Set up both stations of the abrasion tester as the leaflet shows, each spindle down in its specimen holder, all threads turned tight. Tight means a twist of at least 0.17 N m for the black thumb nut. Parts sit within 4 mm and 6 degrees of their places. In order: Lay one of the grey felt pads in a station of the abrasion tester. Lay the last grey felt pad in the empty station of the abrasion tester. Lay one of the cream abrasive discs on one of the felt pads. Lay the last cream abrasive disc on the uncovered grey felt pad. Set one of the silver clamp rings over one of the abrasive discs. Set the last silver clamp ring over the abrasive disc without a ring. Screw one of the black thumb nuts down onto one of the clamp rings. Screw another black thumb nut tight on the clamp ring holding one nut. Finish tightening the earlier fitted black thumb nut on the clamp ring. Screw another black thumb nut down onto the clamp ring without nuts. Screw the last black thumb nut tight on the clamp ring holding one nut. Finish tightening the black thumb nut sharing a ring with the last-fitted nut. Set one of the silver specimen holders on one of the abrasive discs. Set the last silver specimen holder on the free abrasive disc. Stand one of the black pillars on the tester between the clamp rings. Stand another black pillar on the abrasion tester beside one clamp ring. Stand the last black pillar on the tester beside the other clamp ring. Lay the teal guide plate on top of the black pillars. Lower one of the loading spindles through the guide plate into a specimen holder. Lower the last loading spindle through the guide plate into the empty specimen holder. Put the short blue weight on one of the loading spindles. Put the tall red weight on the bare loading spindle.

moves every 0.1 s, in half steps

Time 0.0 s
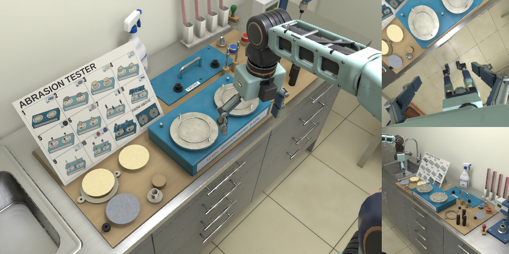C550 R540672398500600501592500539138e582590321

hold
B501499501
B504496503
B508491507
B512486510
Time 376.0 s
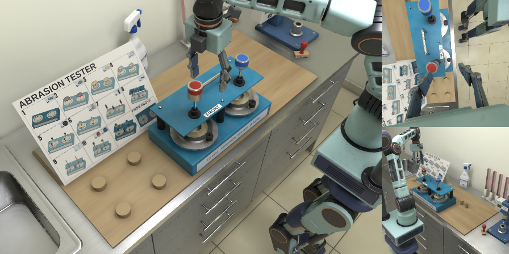C550 R515662428505600507580500440080e595604401

hold
hold
hold
hold
hold
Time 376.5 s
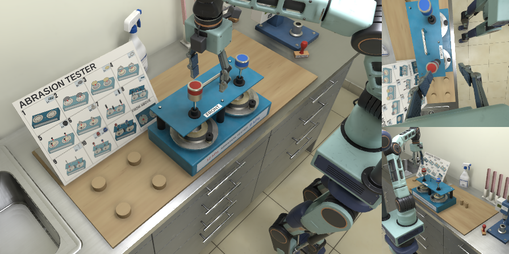C550 R515662428505600507580500440080e595604401

done
